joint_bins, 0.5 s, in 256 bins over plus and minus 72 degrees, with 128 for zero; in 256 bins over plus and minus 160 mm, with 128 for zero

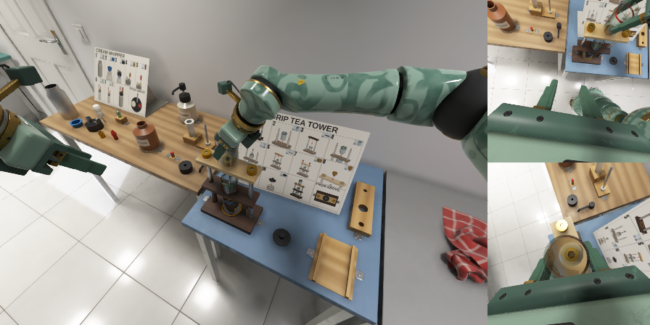R joints 99 21 -99 93 -116 64 6, 533 15 305, 31 39 -86, 79 -61 1, 57. L joints 101 78 -83 130 -111 83 -8, 412 263 388, 38 -32 -87, -62 -78 1, 42. Torso joints 403. Base. Head -4 45. Camera 126 -5 662, 70 -5 -71, -7 -100 0

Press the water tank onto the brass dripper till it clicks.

127 128 127 128 127 127 128 109 128 128 128 128 128 128 128 98 128 128 128 128 128 128
